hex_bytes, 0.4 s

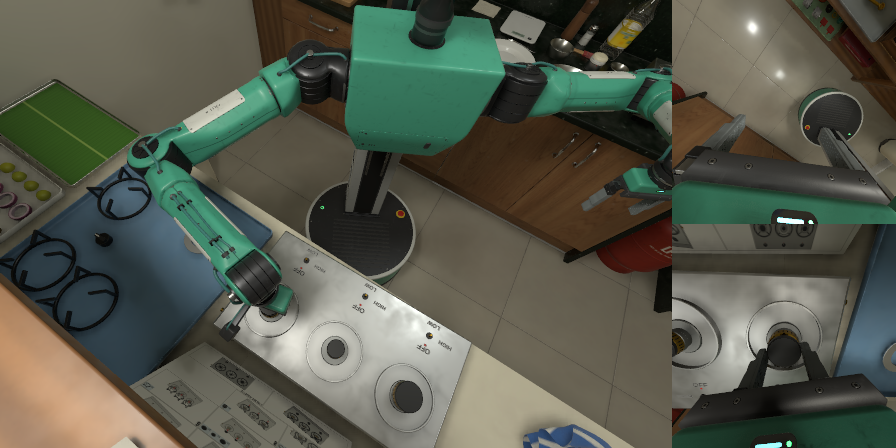R -103 711 157, 0 100 1, -94 -1 33, 49. L 713 588 375, 0 100 0, -100 0 6, 110. Base. Camera 833, 6 89 46, 100 -7 0

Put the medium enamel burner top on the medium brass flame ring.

7FF7FA847800800800A54800800800800800800000800800800
